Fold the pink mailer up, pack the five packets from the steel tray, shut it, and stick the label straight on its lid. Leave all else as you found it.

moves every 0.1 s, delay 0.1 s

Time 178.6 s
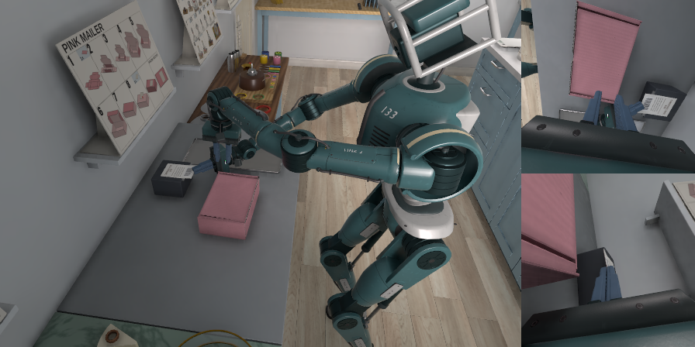C538 R441697505414507450491400502000e551663561 L470671483497600502402497519024e524623428

R524490496 L501500500
R528481496
R534476495
R540474496
R546479499
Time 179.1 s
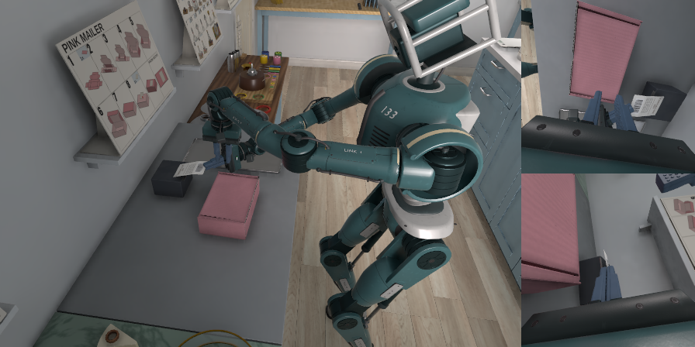C538 R454690503414508450490400501000e567672565 L470671483497600502402497519024e524623428

R550487502500501501500
R552493502
R552496500499501500500
R544498488499501500500
R529501469
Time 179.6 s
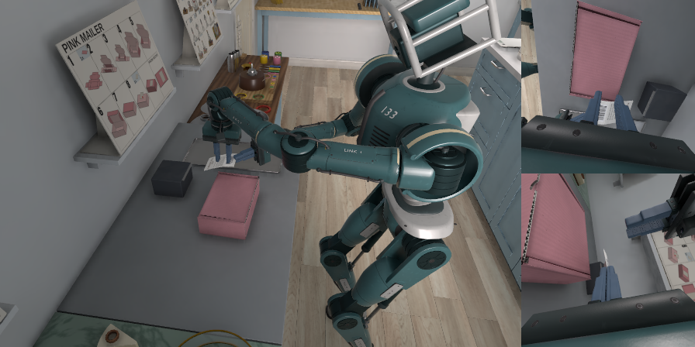C538 R481683503413508451490400501000e598684561 L470671483498600502402497519024e524623428

R513504455
R500505449
R493506447500501500500
R491506447
R493504459
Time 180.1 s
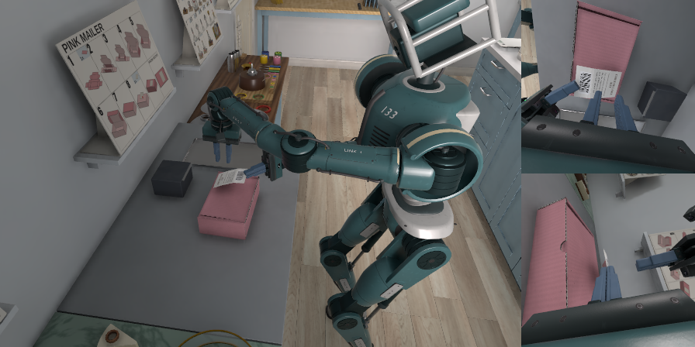C538 R487685480413508452490400501000e605695534 L470671483497600502402497519024e524623428

R497502481
hold
hold
hold
hold
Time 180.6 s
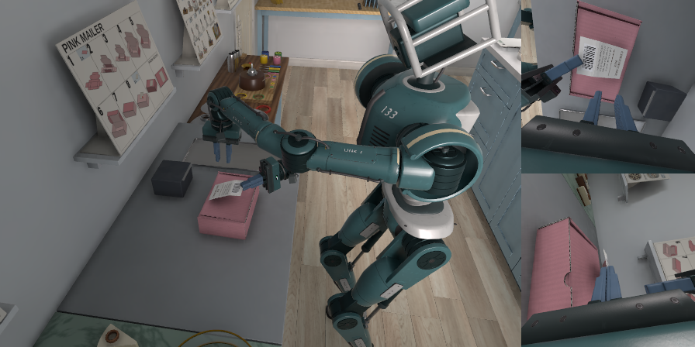C538 R486686469412508452490400501000e603696522 L470671483497600502402497519024e524623428

hold
hold
R500500501
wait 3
R503511503500501500500 L500516489499501499500
R506522505499502499500 L500534480498501498500
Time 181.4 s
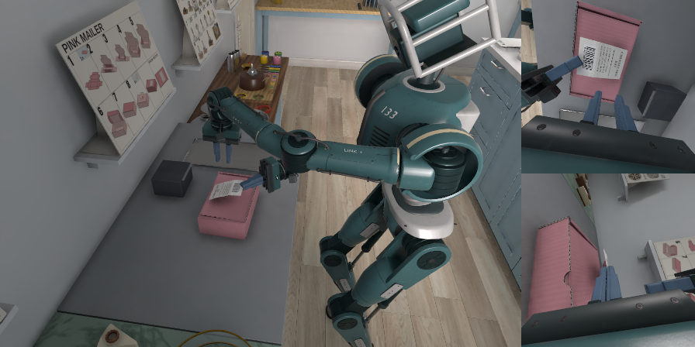C538 R486686470412508452490400501000e603696523 L470671483497600502402497519024e524623428

R506522503499501496500 L499542480
R504515501499501493500 L499541486500501499500
R502507500499501495500 L500539493
R500502500500500498500 L500534498e502512504
L500525501
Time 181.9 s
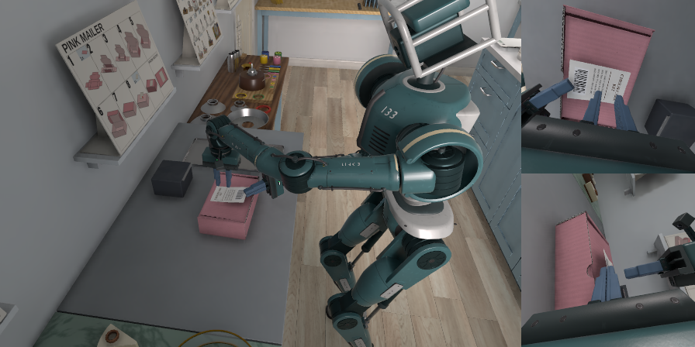C538 R488695471412513454484401504000e607696522 L470691474500600501402500520024e523634422

L500515501
L500507500
hold
L500505500
hold
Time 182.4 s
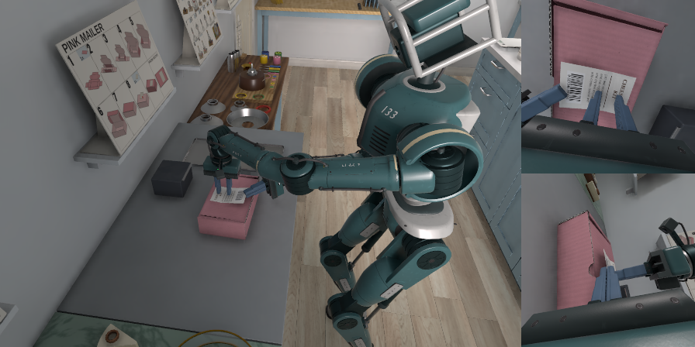C538 R488695471412514454482402503000e607696522 L470698474500600500402500520024e524636423

R500497500500500501514
R500496500500500501509
R500497500
R501501500
R503501502
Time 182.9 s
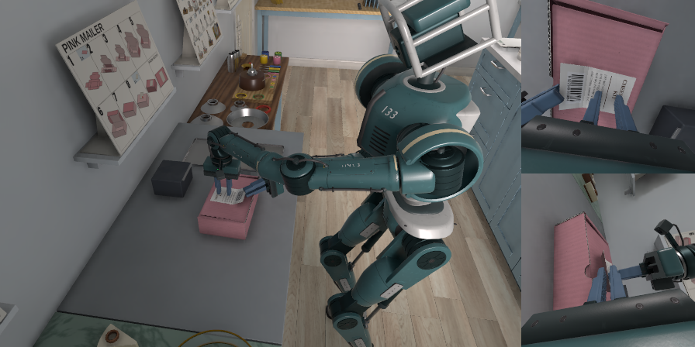C538 R488694471412514454483402504008e607696521 L470698474500600501402499520024e524637423

R517500511500498500500e512497523
R529500522500496500500
R526498528500492500500
R516496530500489500500
R509494531500488500500 L504499499
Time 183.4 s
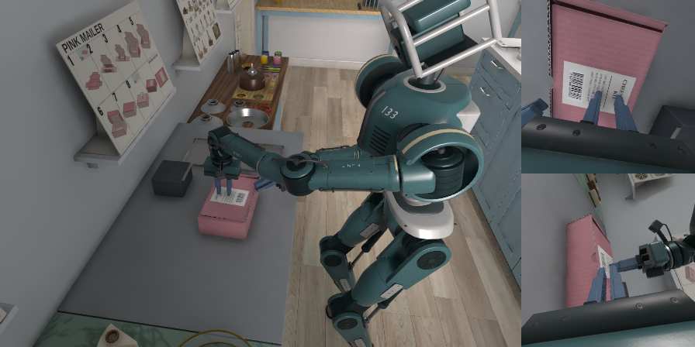C538 R498693479416514448483402502008e612692539 L470698474499600501402499520024e524637423

R507494531499489500500 L512491498
R506493532500491500500 L518484496
R504490538500494500500 L522491494
R502487545500498500500 L526507494
R501486549 L520515496
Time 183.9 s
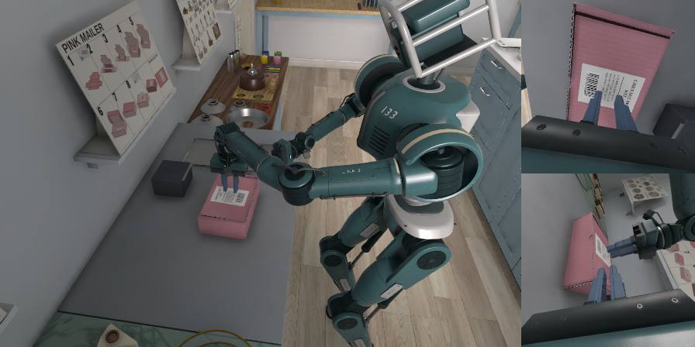C538 R502689497426513434483402500008e599666581 L477694473499600501402499520024e523638413

R501485547 L509514498
R500489533 L502508500
R500496513
L500495500
L500482500499500499500
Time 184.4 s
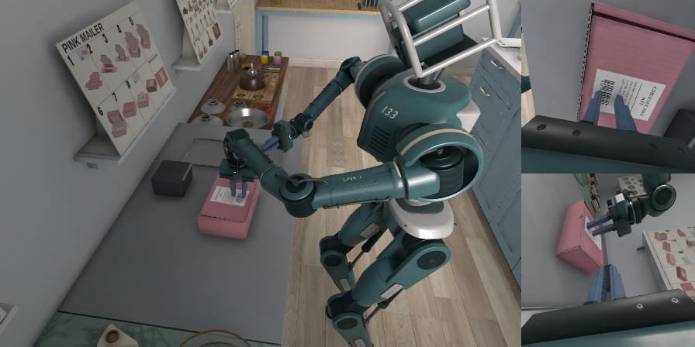C538 R503683517426513434483402500008e596639593 L482699472499600501402499520024e523641409

L500480500
L500489500
hold
hold
R499498506500500500540 L500480496500499500540
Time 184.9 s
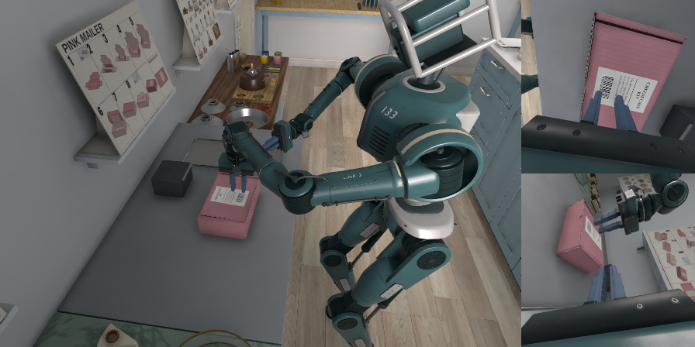C538 R503683517426513434483401499008e596640593 L482693472500600500402500520024e523639409

R499496513500500500540 L500461488500497501540
R500495515500500500540 L498466472501493502540e498485467
R499496514500500500540 L498482457502488503540e502494454
R499496514500500500540 L497490449503485503540e507500448
R499496514500500500540 L497492449503485503540
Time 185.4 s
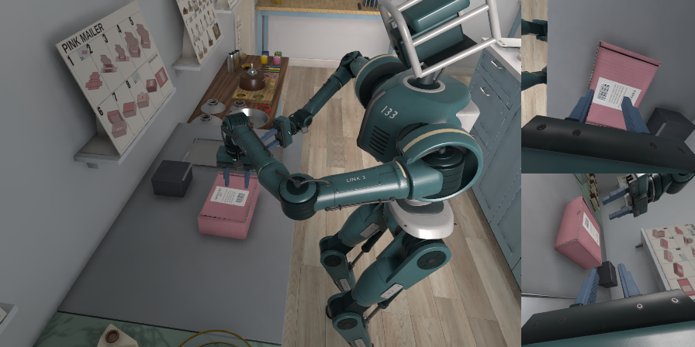C538 R502681523426513434483401499040e596634595 L482679460496600502401496509054e522633396

R499496515500500500540 L498493449502486503540
R499495515500500500540 L497492449502486503538
R499495514500500500540 L497492448502485504500
R499495514500500500534 L497492449502485504500
R499496514 L497492449502486503500
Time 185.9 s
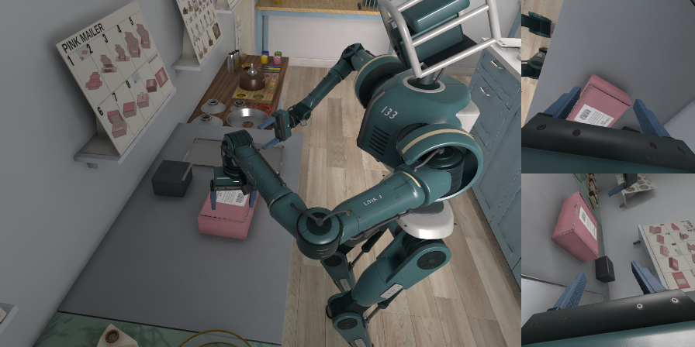C538 R502678531426513434483402499085e596626596 L480675431488599505403489480099e530634370

R499496515 L497492449502486503500
R499496514 L497492449502485503500e524493468
R499496513 L497493453502486503500
R500498508 L498495471501492502500
L500499491
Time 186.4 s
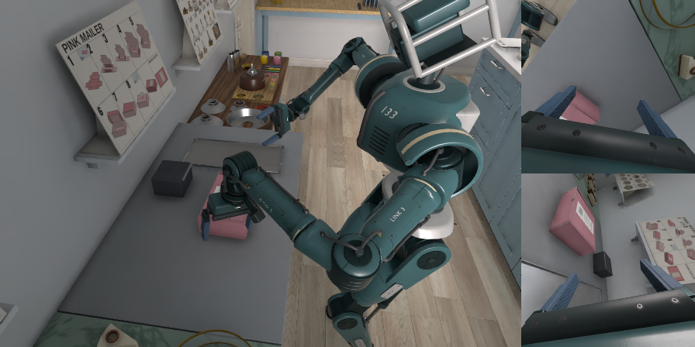C538 R502676539426513434483402499110e597621596 L478670403480598504413484454110e542632351

hold
hold
L500500500500500500500
hold
hold
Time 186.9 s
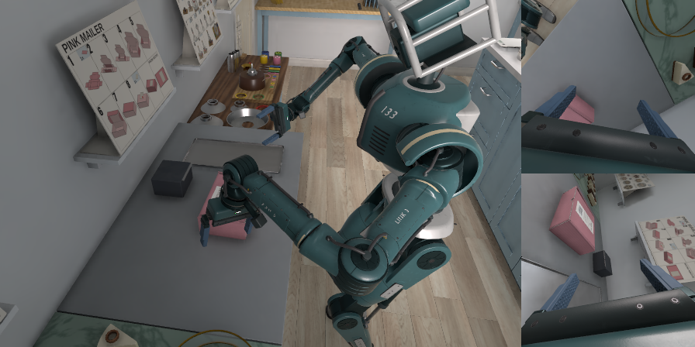C538 R502676539426513434483402499110e597621596 L478670401480598504414484452110e543632350

hold
hold
hold
hold
hold
